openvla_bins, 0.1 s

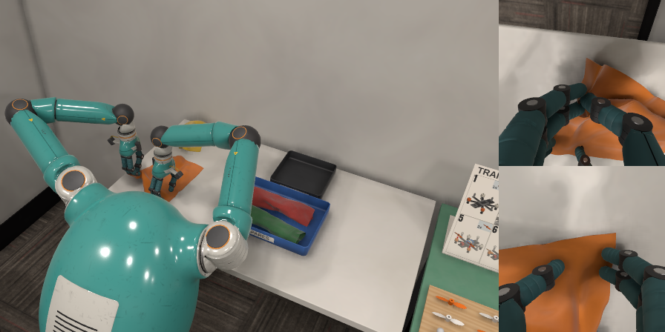R -292 92 1667, -6 79 61, -57 48 -67, 40, tips 0 -28 145, 12 30 148, -12 27 147. L -404 18 1703, 4 79 61, 39 -58 72, 0, tips 0 7 145, 12 -3 147, -12 -3 146. Base. Camera 1163, 5 -77 -64

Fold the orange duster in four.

128 128 128 128 128 128 77 128 128 128 128 128 128 128 128 128 128 128 128 128 128 128 0 128 128 128 128 128 128 128 128 128 128 128 128
